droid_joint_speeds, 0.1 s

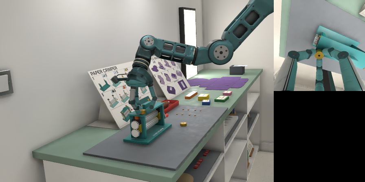R joints 3 36 71 33 -84 125, 607 36 998, -1 0 -100, -57 -82 1, 23, tips 0 -20 151, 16 9 151, -18 10 151. Torso joints 812. Base. Camera 561 1089 1277, 6 -98 -19, -100 -4 -7

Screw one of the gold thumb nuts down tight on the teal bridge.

[-0.25, -0.22, 0.43, -1.29, 0.59, 2.15, 0.95, 0.000, 0.000, 0.000, 0.000, 0.000, 0.000, 0.000, 0.000, 0.000, 0.000, 0.000, 0.000, 0.00]
